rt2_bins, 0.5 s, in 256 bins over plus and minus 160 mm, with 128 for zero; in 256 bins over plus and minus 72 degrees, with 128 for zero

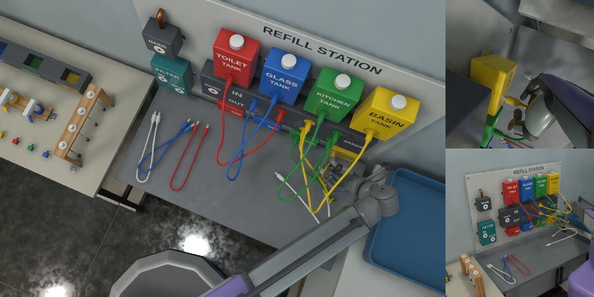R 697 -424 890, 53 82 -22, -4 -24 -97, 7, tips 18 30 104, 18 66 105, 7 37 87, -9 31 78, -19 32 70. Base. Camera 377 -174 2017, 25 6 -97, 23 -97 -1

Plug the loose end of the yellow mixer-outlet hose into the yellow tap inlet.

0 128 129 128 128 128 128 255 128 132 128 128 124 127 128 128 128 128 128 128 128 128 128 128 128 128
